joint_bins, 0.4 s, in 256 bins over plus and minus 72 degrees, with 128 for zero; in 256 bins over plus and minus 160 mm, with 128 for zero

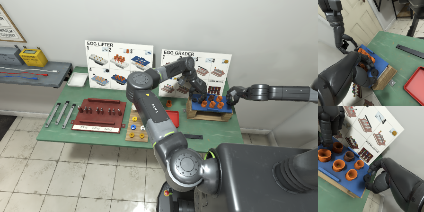R joints 100 37 -112 114 51 -64 86, 476 -104 135, 0 0 -100, 100 9 0, 29, tips 15 25 124, 24 69 125, 6 69 125, -10 40 66, -22 39 59. L joints 91 33 -102 77 129 -67 -77, 476 97 136, 0 0 -100, 35 94 0, 30, tips 15 -25 124, 24 -69 125, 6 -69 125, -10 -40 66, -21 -39 60. Torso joints 358. Base. Camera -103 303 842, 58 0 -81, 6 -100 4

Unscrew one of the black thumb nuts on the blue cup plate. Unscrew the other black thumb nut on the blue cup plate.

122 102 135 105 152 75 200 78 128 128 128 128 128 128 128 128 128 128 128 128 128 128 128 126 98 127 91 120 73 50 77 128 128 128 128 128 128 128 128 128 128 128 128 128 128 128 129 128 128 128
